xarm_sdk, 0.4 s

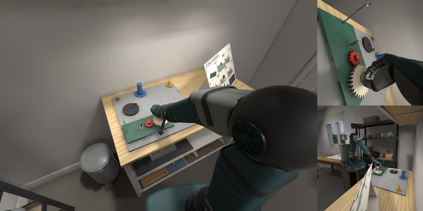R 493 100 63, 30 -26 -92, 77 63 7, 12, tips 16 33 124, 24 60 125, 7 59 125. Base. Camera 21 164 630, 70 -8 -71, -11 -99 0
arm.set_servo_cartesian([492.6, 99.6, 63.2, 175.5, 23.1, 127.6])
arm.set_gripper_position(103)
arm.move_thumb(16.3, 33.3, 124.2)
arm.move_index(23.9, 60.4, 125.3)
arm.move_middle(6.9, 59.5, 124.6)
base.move(0.0, 0.0, 0.0)

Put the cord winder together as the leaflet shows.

arm.set_servo_cartesian([492.5, 98.8, 57.7, 175.6, 23.0, 127.7])
arm.set_gripper_position(107)
arm.move_thumb(16.4, 32.0, 124.2)
arm.move_index(23.6, 61.2, 125.6)
arm.move_middle(7.4, 60.5, 124.6)
base.move(0.1, 0.0, 0.0)
